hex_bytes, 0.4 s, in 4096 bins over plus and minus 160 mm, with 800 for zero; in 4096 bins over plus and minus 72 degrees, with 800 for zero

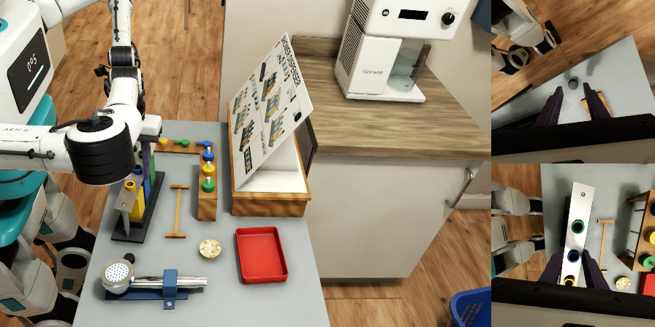R -207 694 740, 1 100 1, 100 -1 -6, 39. L -278 762 967, 0 100 0, 30 0 95, 45. Base. Camera 1638, 7 65 75, 100 -10 0

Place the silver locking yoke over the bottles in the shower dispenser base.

7FF7FD7DC8008008009C5800800800800800800A60800800800
